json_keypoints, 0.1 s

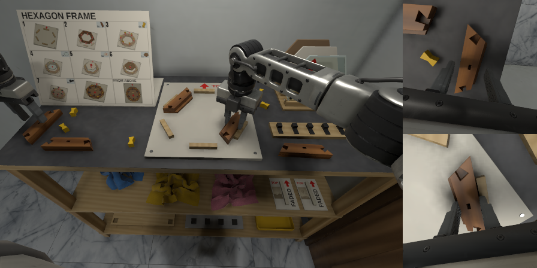R 542 23 38, 0 0 -100, -29 -96 0, 33. L 398 625 49, -1 0 -100, -7 100 0, 52. Base. Camera 116 20 444, 65 16 -74, 25 -97 0
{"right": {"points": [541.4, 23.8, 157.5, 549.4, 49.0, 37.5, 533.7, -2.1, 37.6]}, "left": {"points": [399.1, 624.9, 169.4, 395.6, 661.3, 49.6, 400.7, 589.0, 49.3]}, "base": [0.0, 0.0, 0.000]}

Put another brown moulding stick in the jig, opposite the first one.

{"right": {"points": [541.4, 23.6, 156.6, 544.5, 32.9, 36.6, 538.7, 13.7, 36.6]}, "left": {"points": [399.0, 624.9, 157.4, 395.7, 661.3, 37.6, 400.6, 589.0, 37.3]}}
